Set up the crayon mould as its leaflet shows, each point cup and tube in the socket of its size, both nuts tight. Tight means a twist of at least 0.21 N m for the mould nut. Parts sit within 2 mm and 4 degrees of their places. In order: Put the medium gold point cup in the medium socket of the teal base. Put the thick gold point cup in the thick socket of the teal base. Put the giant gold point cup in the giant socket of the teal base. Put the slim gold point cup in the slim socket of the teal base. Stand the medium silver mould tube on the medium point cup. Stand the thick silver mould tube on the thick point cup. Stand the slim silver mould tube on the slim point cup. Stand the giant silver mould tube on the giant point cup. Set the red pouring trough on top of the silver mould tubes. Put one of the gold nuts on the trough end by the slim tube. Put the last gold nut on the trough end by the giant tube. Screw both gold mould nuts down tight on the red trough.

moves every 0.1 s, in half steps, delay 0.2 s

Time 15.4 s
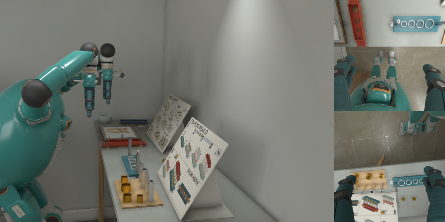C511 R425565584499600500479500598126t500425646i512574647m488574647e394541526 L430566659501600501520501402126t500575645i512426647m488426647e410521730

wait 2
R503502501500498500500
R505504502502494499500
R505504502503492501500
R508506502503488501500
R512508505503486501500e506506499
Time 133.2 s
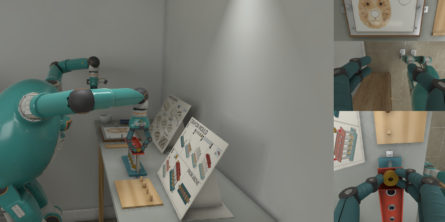C511 R474610603499600500404499472019t500482644i512518645m488518645e427549545 L393586755500600500520500402070t500544646i512457647m488457647e327541788

R502498499t500499500i500501500m500501500 L531506460500466500500t500495500i500505500m500505500
R502498499t500498500i500502500m500502500 L541506445500454500500t500495500i500505500m500505500
R500498500t500497500i500503500m500503500 L550508433500442500500t500495500i500505500m500505500
R500494500t500496500i500504500m500504500 L555510426498434501500t500495500i500505500m500505500
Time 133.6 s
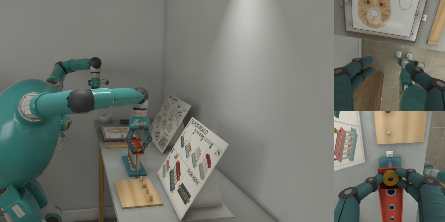C511 R474610603499600500404499472023t500480645i512520646m488520646e427549545 L398587748500600500539500408060t500539646i512462647m488462647e334541789

R500484500500498500500t500494500i500506500m500506500 L558512422498430501500t500495500i500505500m500505500
R500474500500490500500t500503501i500497501m500497501 L558510420500428500500t500494500i500505500m500505500e618498478
R499478498500470500500t500503501i500496501m500496501 L558510420500428500500t500494500i500505500m500505500e612494467
R501488497500450500500m500495500 L558510420500428500500t500494500i500505500m500505500e604492461
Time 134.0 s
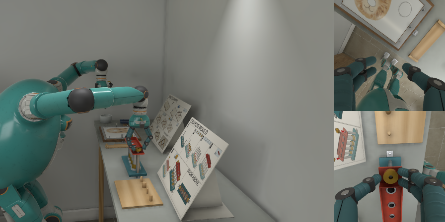C511 R474608603499600500404499471032t500475645i512525646m488525646e427549545 L410589732500600500578500437048t500533646i512468647m488468647e358541789

R503494496500436500500t500505500i500495500m500494500 L558512422500430500500t500494500i500506500m500506500e599494452
R503496496500428500500t500505500i500494500m500494500 L558510422500430500500t500494500i500506500m500506500e592494447
R501498497500424500500t500505500i500494500m500494500 L558510422499428498500t500494500i500506500m500506500e583494443
R501498497500422500500t500505500i500494500m500494500 L557510421499428498500t500494500i500506500m500506500e577494437
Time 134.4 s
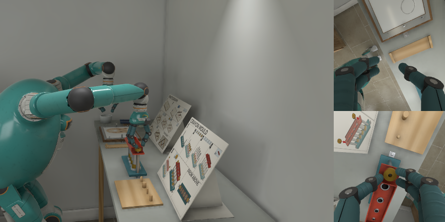C511 R474605603499600500423500436021t500481646i512519647m488519647e426548545 L422591714499600501599501486034t500526646i512474647m488474647e382540780

R501496497499424498500t500505500i500494500m500494500 L557510421499430498500t500494500i500506500m500506500e571492431
R503496496499424498500t500504499i500496499m500496499 L559510421498430501500t500494500i500506500m500506500e564492430
R503496496500422500500t500512495i500490496m500490496 L559510421500430500500t500494500i500506500m500506500
R501498497500424500500t500504499i500497499m500496499 L558512422499430498500t500494500i500506500m500506500
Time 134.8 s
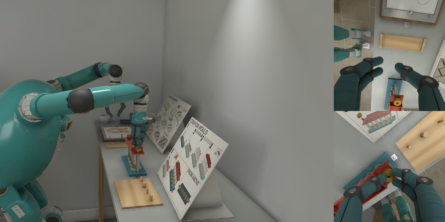C511 R474604602500600500471499404007t500487646i512512647m488512647e427549544 L435593696500600501592500538020t500518646i512481647m488481647e400538765

R501500497500424500500t500507497i500494498m500494498 L557512421499430498500i500506500m500506500
R501496497500424500500t500495503i500504502m500504502 L557508421499430498500t500496499i500503499m500503499
R501496497500424500500 L557510421500430500500t500489496i500508497m500508497
R503496496500422500500 L556510423500430500500t500499500i500502500m500502500
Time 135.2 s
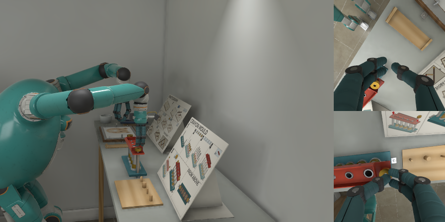C511 R475604601500600500528500404000t500494643i512506645m488505645e426549544 L447596679499600500560500580007t500512646i512488647m488488647e412537748

R503498496500422500500e502498499 L551508431499438498500t500503501
R501496497500424500500 L543508442499448498500
R501496497499424498500 L531506457499462498500
R503498496499424498500 L521506472499474498500t500501500
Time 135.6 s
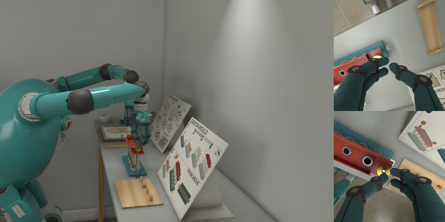C511 R475603601500600500577500436003t500489646i512510647m488510647e426550544 L459598663499600500515500599002t500510645i512491647m488491647e419538728

R503496496500424500500 L511500487499486498500
R501496497500424500500 L503500496
R501496497500424500500e499496498
R501496497498424501500
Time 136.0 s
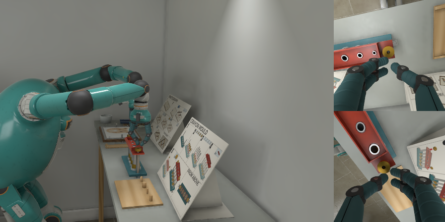C511 R476602600500600500599500488004t500489646i512510647m488510647e426550544 L463599657500600500498500600004t500511645i512490647m488490647e420538720

R501496497500430500500
R502498499500438500500
R501498497499454498500
R502498499499470498500
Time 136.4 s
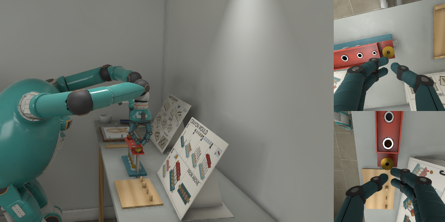C511 R476601599500600500591500541004t500489646i512510647m488510647e426550543 L463599657500600500498500600004t500511645i512490647m488490647e420538720

R500500500500484500500
R500500500
R500500500
hold
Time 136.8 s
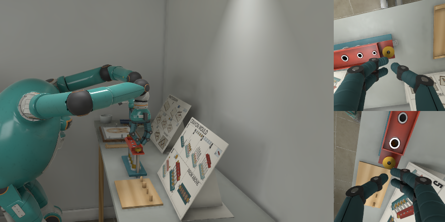C511 R476601599501600500581499559004t500489646i512510647m488510647e426551543 L463599657500600500498500600004t500511645i512490647m488490647e420538720

R498502501 L499502498
R492508511 L492514498
R487514518 L483528498
R487518518 L484532500
R489518513 L488528500
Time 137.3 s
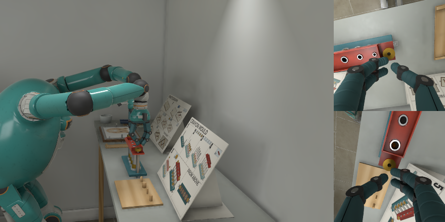C511 R475602601501600500581499559004t500489646i512510647m488510647e426551543 L461601657500600500498500600004t500511645i512490647m488490647e421539720

R495518507 L496522500
R498518501 L498520501
R500520500 L500520500
R502522499500508500500 L500522500501508502500
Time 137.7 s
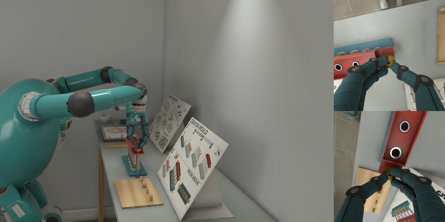C511 R473606603501600500581500558004t500489646i512510647m488510647e427552544 L459606657500600500498500600004t500511645i512490647m488490647e421541722

R503522501501548502500e500498500 L501524502501548502500t500499500i500499501
R503522501501590502500 L501524502503590501500t500498500i500498501m500498501
R503522501499610503500 L502524503503610501500
R503522501499616503500t500498501 L500524504503616501500i500497502m500497502
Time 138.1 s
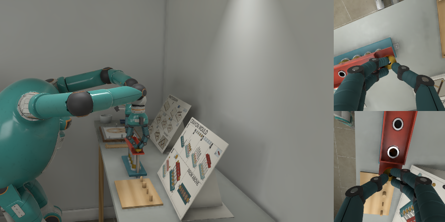C511 R473606603501600500593499537003t500490645i512510646m488510646e427552544 L459607656501600499522501598004t500512646i512491646m488492646e421542722

R503522501501616502500 L500524504503616501500t500498500
R502522499500616500500e499498498 L501524506503616501500
R503522498501616502500e497496499 L501524506503616501500m500497502
R503522498501616502500t500498502 L502524508504616500500t500498499i500497503
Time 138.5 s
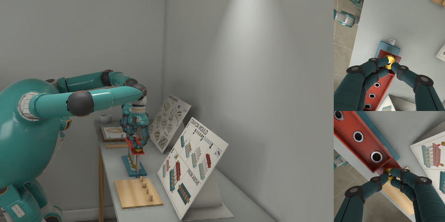C511 R473607603501600500589499454003t500489645i512510646m488509646e427552544 L459607656501600499588500547003t500512646i512491645m488491646e422546722

R503522498499616503500t500501500i500499500m500499500 L504524507504616500500m500495502
R503522498499616503500t500504499i500496499m500496499 L504524507503614501500
R503522498499616503500t500507497i500494498m500494498 L505524509503614501500
R503522498499616503500t500503499i500497499m500497499e502496499 L505524509502616499500i500496504m500494503
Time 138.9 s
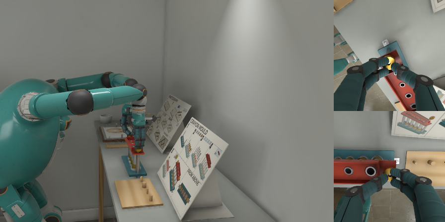C511 R473607604500600500523500403003t500490645i512509646m488509646e427550544 L459607656500600499593500464002t500512646i512491645m488492646e423549722

R503520498499616503500t500501500m500499500 L507524508502616499500i500495504e501512506
R503518498499616503500m500500501 L507524508500614500500t500497499i500494504m500493503
R503518498501616502500 L508524507501614502500i500493504m500492504
R503518498499614503500 L507524505503616501500i500492504
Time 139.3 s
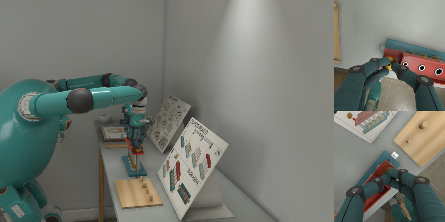C511 R473607604500600500441500419000t500494643i512505644m488506644e427549545 L458607656501600500533499406002t500512646i512493646m488492645e423550722

R503518496499616503500 L507526505502616499500m500491504
R503518496499616503500 L506526506500616500500i500491504
R503518496499616503500e498496501 L506526506501614502500t500496498i500490504
R501518497500616504500e496494497 L506526506501614502500m500490504
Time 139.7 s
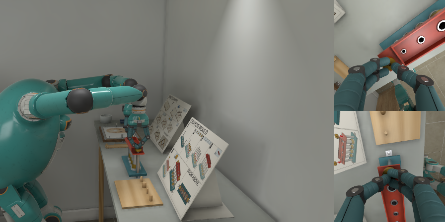C511 R473607603501600501400501492000t500494643i512505644m488505644e427549544 L458607656501600500450500413003t500512646i512493646m488492646e424552722

R501518497502616503500t500499501m500501501e497494499 L506526506500616500500t500495498i500489504
R501518497499616503500i500502501 L506526506500616500500i500489505m500489505
R501518497499616503500 L507526505503616501500i500488505m500488505
R501518497502614503500 L507526505503614501500
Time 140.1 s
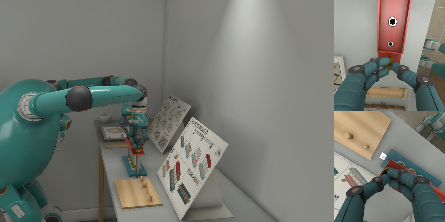C511 R473607603501600501429500571000t500494643i512504644m488505644e426547544 L458607656501600499402501482003t500512646i512493646m488492645e424554723

R499518498502614503500 L507526505501614502500t500494498i500487505m500487505
R499516498500608504500t500498501 L507524505501608502500
R499504498500568504500 L507512505501568502500i500486505m500487505
R500492500501526502500 L506500503503524501500m500486505
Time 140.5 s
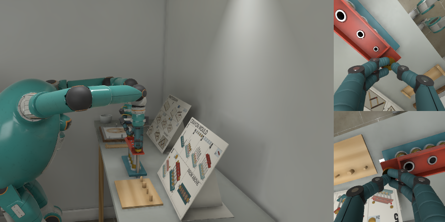C511 R473607603502600500506499600000t500494643i512505644m488505644e426547544 L458607656501600499422501562003t500512646i512492646m488492646e424556723

R502490499 L507498501
Rt500496502i500504502m500504502 L502502499t500502501m500494502
Lt500504502i500499500m500507498
Rm500503501 Li500508497m500510496
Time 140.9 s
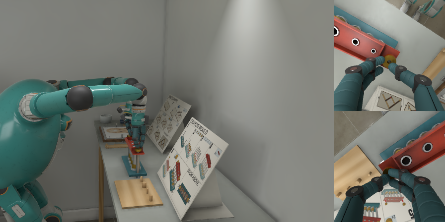C511 R473606603501600500527499596000t500492644i512506645m488506645e426547544 L459606657500600500435500576009t500507644i512481650m488480650e424555723

Li500509497
Lt500501500i500507497
R500504500 L500504500i500507498
R500506500 Li500507497m500501500
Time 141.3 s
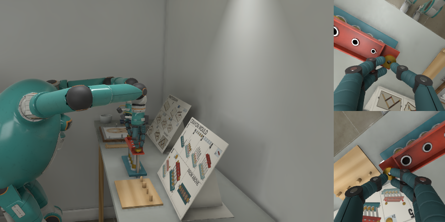C511 R473606603501600501527499596003t500489645i512509647m488510647e425546544 L459606657500600500435500576007t500511646i512484649m488489647e424555723

Li500504499
Li500501500
Li500499500
hold
R500502500498474501500 L500502500498476501500
R500502500498428501500e502498503 L500502500500430500500
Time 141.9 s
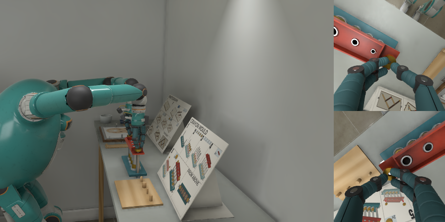C511 R473606603501600500527499596004t500489645i512509647m488510647e425547544 L459606657500600500435500576003t500511646i512491647m488490647e424555723

R500500500500398500500 L500502500500396500500
R502500499500388500500 L499502498500386500500
R502502499500386500500 L500502500500386500500e498488501
R501502502500386500500 L502502499500388500500
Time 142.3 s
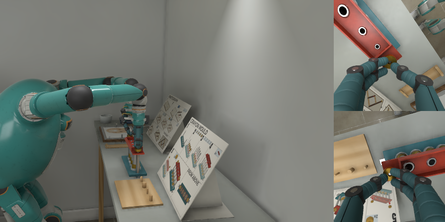C511 R473606603500600500481500598004t500489645i512509647m488510647e426546544 L459607657500600500408500540004t500511645i512490646m488490647e424555723

R501502502499386498500 L502502499501386502500
R501502502499386498500e499498503 L499502498499386503500
R500502500500386500500 L499502498500386500500
R500500500500386500500 L500500500500386500500
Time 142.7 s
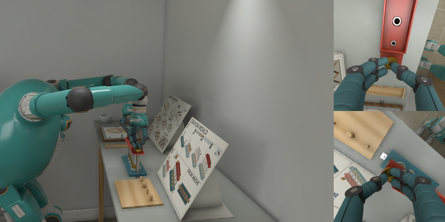C511 R474606603500600501413500550004t500489645i512509647m488510647e426548544 L459607657500600500410500457004t500511645i512490646m488490647e424553723

R500500500499386498500 L502500499500386500500t500501500
R500500500499386498500 L502500499500386500500m500502499
R498500501498386501500 L499502498500386500500m500503499
R498502501498386501500e505504502 L499502498500386500500m500504498
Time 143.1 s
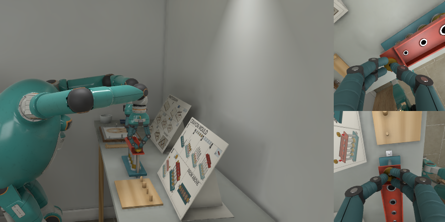C511 R474606603500600501406500467004t500489645i512509647m488510647e426549544 L459607657500600500474500403005t500511645i512490646m488488647e423551723

R500502500500386500500 L501500497500386500500m500506498
R500500500500386500500 L502500499500386500500
R500502500500386500500e502502499 L502500499498386501500m500508497
R499502498499386498500 L503500498498386501500m500510496e498484497
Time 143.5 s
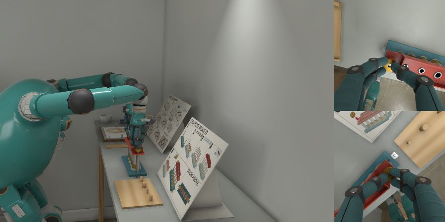C511 R473606603499600500464500407004t500489645i512509647m488510647e427550544 L459607657500600500556500417006t500511645i512490646m488485648e423549723

R499500498499386498500 L503500498500384500500m500511496
R501500497500386500500 L503500498500384500500m500513495
R502502499500386500500 L504500500500386500500m500514495
R503502501500386500500e499498498 L505500502500386500500m500515494
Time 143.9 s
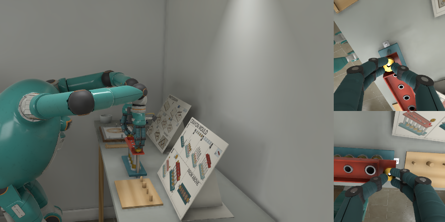C511 R473606603500600499547499412004t500489645i512509647m488510647e427551544 L459607657500600500599500489007t500511645i512490646m488484648e422546722

R500502500498386501500 L505500502500384500500m500515494
R500500500500386500500 L506500503500384500500m500516493
R500502500500386500500 L505500504500386500500
R502500499499386498500 L503500505500386500500m500516493
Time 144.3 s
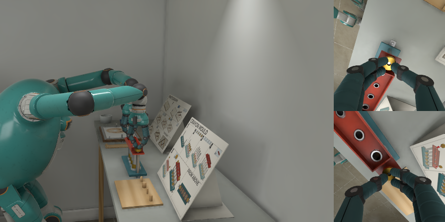C511 R473606603500600499598500478004t500489645i512509647m488510647e427551544 L459607656500600500573501568006t500511645i512490646m488486648e422543722

R500506500499410498500 L503508505501410502500
R500522500498456501500 L501522502501456502500t500500501m500497502
R500524500500514500500e500500500 L500528500500514500500m500491504
R502526499501572502500 L500528500500572500500m500491504
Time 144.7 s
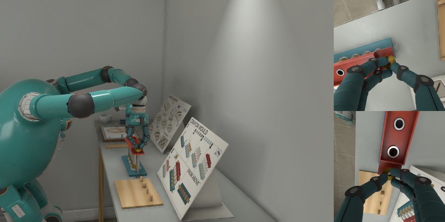C511 R473607603501600500584499554003t500489645i512509647m488510647e427553543 L459607657500600499503501600000t500511645i512490646m488500642e421540721

R502526499500604504500 L502528499501606502500i500500501m500494502
R502526499500614504500t500499502 L500528500501616502500i500500501
R502524499499618503500i500501501m500501501 L500528500501618502500t500503502m500498501
R502526499499618503500e499498498 L498528501503618501500m500498501
